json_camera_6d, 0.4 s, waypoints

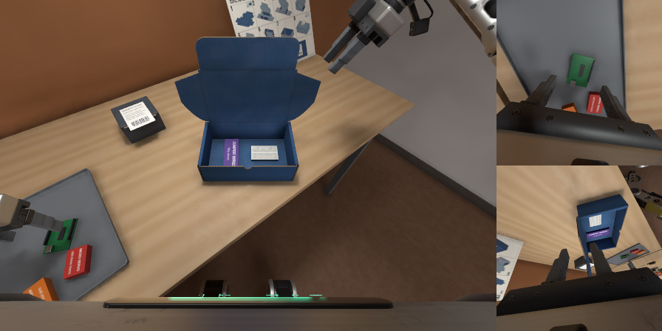R 194 -240 440, -50 50 71, 0 82 -58, 40. L -446 134 392, -2 50 86, 97 -19 14, 80. Base. Head 0 55. Camera 476, 0 -57 -82
{"right": {"position": [0.194, -0.240, 0.440], "rotation": [0.867, 0.288, 0.407, -0.001, 0.818, -0.576], "gripper": 0.040}, "left": {"position": [-0.446, 0.134, 0.392], "rotation": [-0.234, -0.843, 0.485, 0.972, -0.191, 0.138], "gripper": 0.080}, "base": [0.000, 0.000, 0.000], "head": [0.001, 0.959]}

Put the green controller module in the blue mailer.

{"right": {"position": [0.194, -0.240, 0.440], "rotation": [0.867, 0.288, 0.408, -0.001, 0.818, -0.575], "gripper": 0.040}, "left": {"position": [-0.447, 0.161, 0.445], "rotation": [-0.243, -0.840, 0.485, 0.970, -0.198, 0.143], "gripper": 0.080}, "base": [0.000, 0.000, 0.000], "head": [0.001, 0.957]}
